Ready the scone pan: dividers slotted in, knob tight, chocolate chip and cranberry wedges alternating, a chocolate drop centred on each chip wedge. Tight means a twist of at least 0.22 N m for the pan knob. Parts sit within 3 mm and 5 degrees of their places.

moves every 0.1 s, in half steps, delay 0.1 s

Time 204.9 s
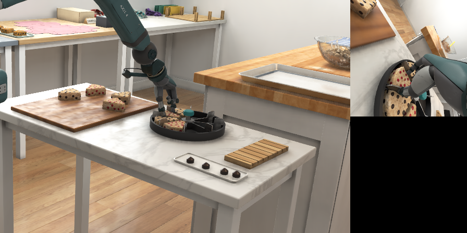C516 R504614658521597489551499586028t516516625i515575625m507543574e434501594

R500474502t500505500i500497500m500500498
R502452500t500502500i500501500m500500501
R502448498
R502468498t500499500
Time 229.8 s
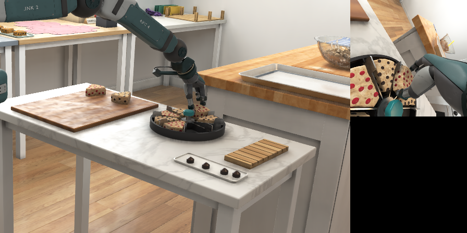C516 R528612665524596486551500586038t515510625i516582626m506543569e442523595

Rm500500502
Ri500499500
Rt500502500i500498500
Rt500504500i500496500
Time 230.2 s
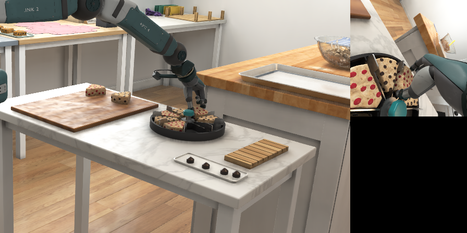C516 R528614665524596486551500586040t515509625i515583626m506543571e442525595

Rt500505500m500500499
Rt500504500
Rt500499500i500501500m500500501
Rt499495500i500506500m500500503
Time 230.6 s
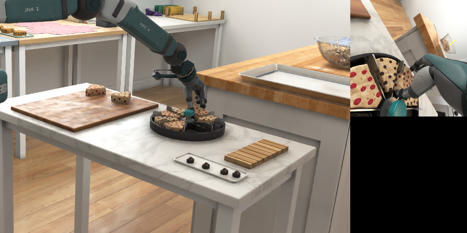C516 R528614665524596486551500586038t515510625i515582626m506543571e442525595

Rt499494500i500507500m500500504
Rt499495500i500506500
Rt500497499i500504499
Ri500501499
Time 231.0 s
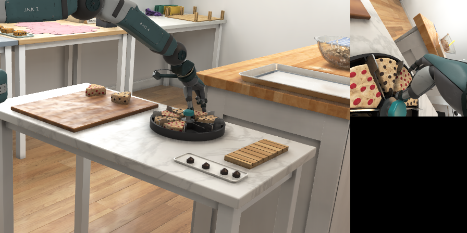C516 R528614665524596486551500586048t515504625i515590626m506543574e442525595

Rt500501500i500498500m500500499
Rt500499500i500499500m500500499
Rm499500500
R500494500t500498500m500500501
R500486500
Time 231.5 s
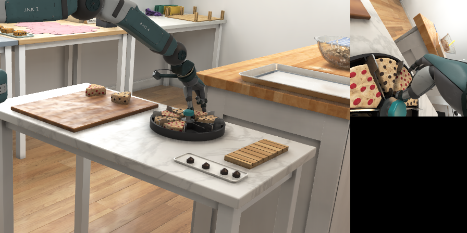C516 R528614665524596486551500586047t515505624i515590625m506543574e442525595

R500470502t500498500
R500452502
R500454502500500500500
R500474502t500501500
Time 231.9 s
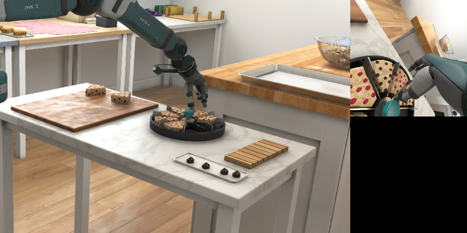C516 R528608665524596486551500586049t515503625i515590625m506543575e441521595

hold
hold
hold
R464490519502500504500t500492500i500508500
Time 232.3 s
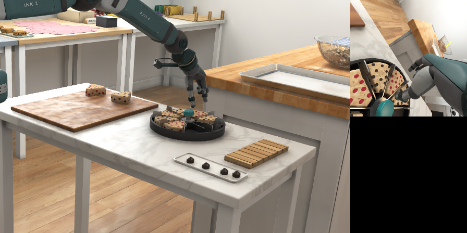C516 R528605666524596486551500586048t515503624i515590625m506543575e441519595

R427484541503498510500
R402482555503498512500
R395488558501498514500
R395490562501496514500
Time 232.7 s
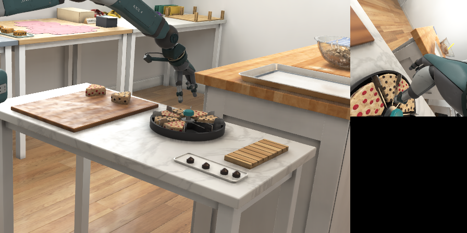C516 R516603672520597488550501587060t515496625i515598625m506543575e436512598

R393492564501496514500
R391490564501498514500
R391492562501498514500
R393492562499498514500
